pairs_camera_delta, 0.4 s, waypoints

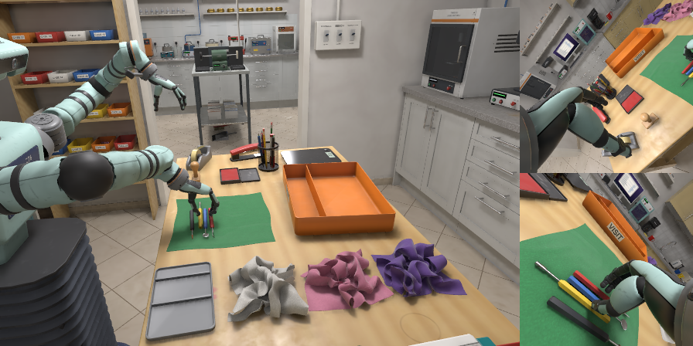R -161 113 987, 9 90 42, 99 -12 6, 24, tips 13 21 105, 17 58 105, 3 58 105. L -307 -223 1155, 3 91 42, -99 8 -10, 76, tips 13 5 104, 18 -83 105, 4 -84 105. Base. Camera 1448, -3 -91 -41

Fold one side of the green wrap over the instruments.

R: position x=-4 y=-14 z=-13 rotation rx=+0.2 ry=-1.0 rz=+0.0 grip=-1 thumb thumb_x=+0 thumb_y=+0 thumb_z=+0 index index_x=+0 index_y=+0 index_z=+0 middle middle_x=+0 middle_y=+0 middle_z=+0 | L: position x=+13 y=+76 z=-19 rotation rx=+0.0 ry=+2.9 rz=+0.2 grip=-35 thumb thumb_x=+0 thumb_y=-18 thumb_z=+0 index index_x=+0 index_y=+18 index_z=+0 middle middle_x=+0 middle_y=+19 middle_z=+0 | base forward=+0 left=+0 turn_left=+0.0
